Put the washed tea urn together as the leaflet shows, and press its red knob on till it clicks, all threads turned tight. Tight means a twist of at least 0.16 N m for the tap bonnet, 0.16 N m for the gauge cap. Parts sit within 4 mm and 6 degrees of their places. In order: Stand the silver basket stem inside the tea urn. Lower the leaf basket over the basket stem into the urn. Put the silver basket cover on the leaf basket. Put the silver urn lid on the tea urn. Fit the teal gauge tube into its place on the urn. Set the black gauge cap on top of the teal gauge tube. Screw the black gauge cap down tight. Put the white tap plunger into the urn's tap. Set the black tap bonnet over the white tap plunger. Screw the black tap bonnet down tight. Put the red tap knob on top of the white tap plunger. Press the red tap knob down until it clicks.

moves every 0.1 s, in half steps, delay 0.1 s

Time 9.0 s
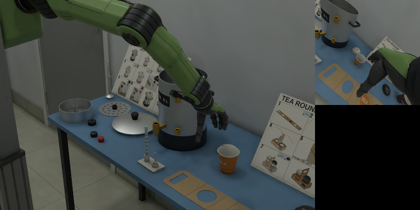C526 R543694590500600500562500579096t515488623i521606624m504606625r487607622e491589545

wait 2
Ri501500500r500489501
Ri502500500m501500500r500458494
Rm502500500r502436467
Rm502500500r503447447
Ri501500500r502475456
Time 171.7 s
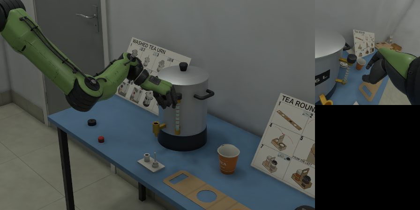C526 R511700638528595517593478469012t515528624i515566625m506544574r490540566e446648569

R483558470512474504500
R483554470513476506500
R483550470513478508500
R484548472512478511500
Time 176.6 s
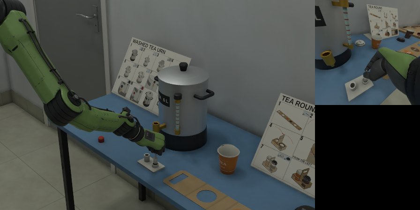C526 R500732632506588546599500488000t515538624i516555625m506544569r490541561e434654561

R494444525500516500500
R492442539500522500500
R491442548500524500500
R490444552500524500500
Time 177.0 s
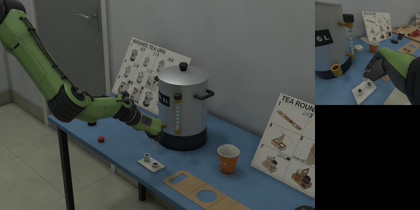C526 R498720641513588545596500472000t515538624i516555625m506544569r490541561e437653562

R493440560500522500500
R497438565500518500500
R503446571
R510460573500500500500
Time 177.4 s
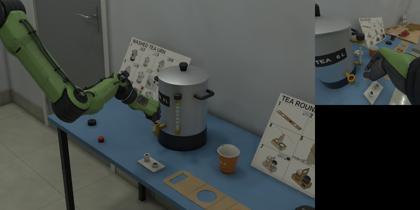C526 R499707655518588543593500462000t515538624i516555625m506544569r490541561e437659573

R512482559500492500500
R508502542500490500500
R505506520
R502502506502498499500
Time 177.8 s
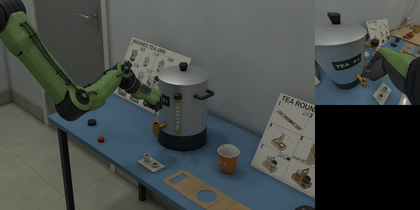C526 R500707663515589544594500466000t515538624i516555625m506544569r490541561e437663582

hold
hold
R500508500500496500500
R500518500500494500500
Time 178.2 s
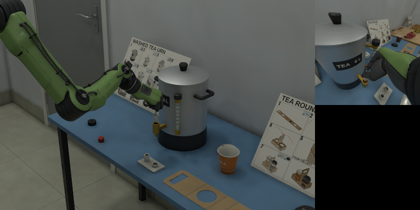C526 R500708663515588545595500468000t515538624i516555625m506544569r490541561e436663582

R500520500498496501500
R500518500500496500500
R500518500500494500500
R499524498500494500500
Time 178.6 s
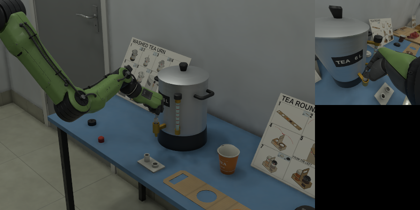C526 R500713663513588545596500472000t515538624i516555625m506544569r490541561e435664582

R500526500500492500500
R500528500500492500500
R501522502500494500500
R500516500500496500500
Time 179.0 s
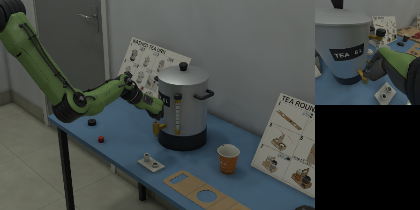C526 R500718663510588545597500477000t515538624i516555625m506544569r490541561e434665583

hold
hold
hold
hold
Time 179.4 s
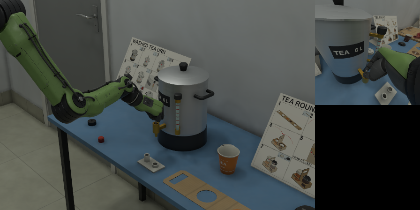C526 R500719663510588546597500478000t515538624i516555625m506544569r490541561e433665583

Rt501503499
Rt500501500i500499500
Rt500499500i500501500
Rt500498500i500502500
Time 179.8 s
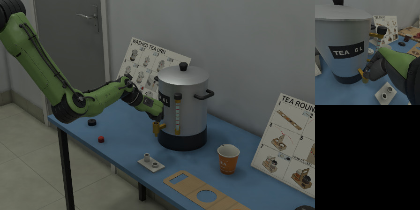C526 R500719663510588546597500478000t515537624i516556625m506544569r490541561e434665583

Rt500496500i500504500
Rt500496500i499504500
Ri499504500m500500501r500500501
Ri499503500m500500502r500499503
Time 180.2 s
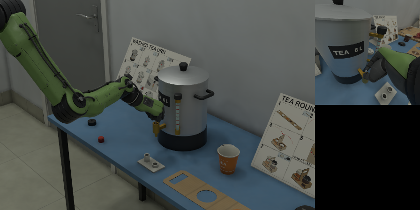C526 R500719663510589545597500478004t515533624i516559625m506544569r490541561e434665583

Rt500499500r500499504
Ri500502500m500500502r500499504
Rm500500502
Rm500500502
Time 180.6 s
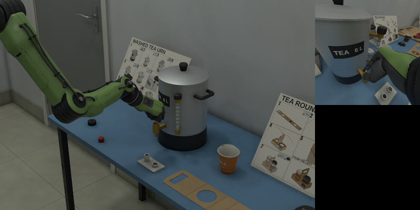C526 R500719663510588545597500478006t515532624i516562625m506544573r490540566e434665583

Rm500500502
R500498500t500495500i499505500
R495484493500504500500t500487500i499513500
R493470486500508500500t500482500i499518500m500499501
R492462482500512500500
R489460481500516500500
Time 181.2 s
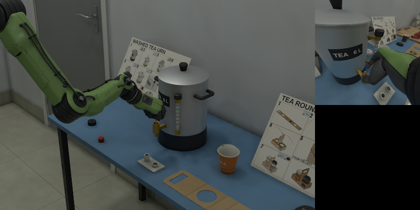C526 R499714661512588545596500474026t515519624i515576625m506544574r490540566e435663579

R488458483500516500500
R488460483500518500500
R487458481500518500500
R481458483500518500500
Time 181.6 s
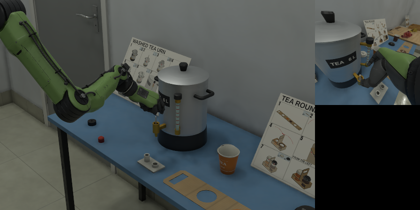C526 R497705657518588543592500461033t515514624i515580625m506543574r490540566e438660576

R474462486498514501500
R466472493
R458490514497490503500
R455506535496476506500
